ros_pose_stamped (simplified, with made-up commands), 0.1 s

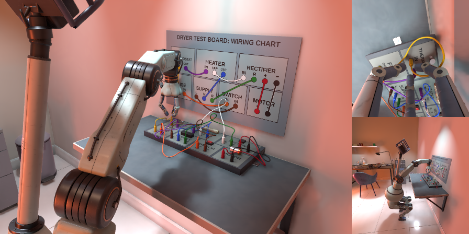R 576 265 89, 0 -1 -100, 69 -73 0, 22, tips 0 -19 146, 16 10 147, -16 9 146. Base. Camera -260 -480 505, 71 61 -36, 65 -76 1
pose: {position: {x: 0.5760, y: 0.2649, z: 0.0888}, orientation: {x: 0.929, y: 0.370, z: -0.002, w: 0.002}}
gripper: {position: 0.0217}
thumb: {thumb_x: 0.0000, thumb_y: -0.0190, thumb_z: 0.1464}
index: {index_x: 0.0160, index_y: 0.0097, index_z: 0.1466}
middle: {middle_x: -0.0164, middle_y: 0.0094, middle_z: 0.1465}
base: {forward: 0.0000, left: 0.0000, turn_left: 0.000}

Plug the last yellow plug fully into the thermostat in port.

pose: {position: {x: 0.5720, y: 0.2653, z: 0.1248}, orientation: {x: 0.929, y: 0.370, z: -0.002, w: 0.002}}
gripper: {position: 0.0287}
thumb: {thumb_x: 0.0000, thumb_y: -0.0250, thumb_z: 0.1464}
index: {index_x: 0.0220, index_y: 0.0127, index_z: 0.1465}
middle: {middle_x: -0.0214, middle_y: 0.0124, middle_z: 0.1464}
